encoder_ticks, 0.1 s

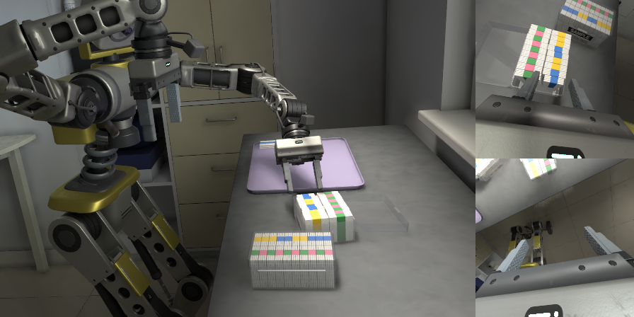R joints -6 113 33 114 -57 102 -144, 316 -342 308, 0 0 -100, 0 -100 0, 110. L joints 80 18 -93 79 -84 39 -19, 533 -83 80, 21 -68 -71, -96 -29 0, 58. Torso joints 366. Base. Camera 664 -1103 518, -26 91 -33, 97 24 -8
1979,3338,2424,3344,1394,3214,406,110,2962,2258,988,2943,1091,2488,1828,58,366,0,0,2048

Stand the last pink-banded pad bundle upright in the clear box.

1979,3337,2424,3344,1394,3214,406,110,2969,2260,990,2947,1093,2493,1833,58,366,0,0,2048
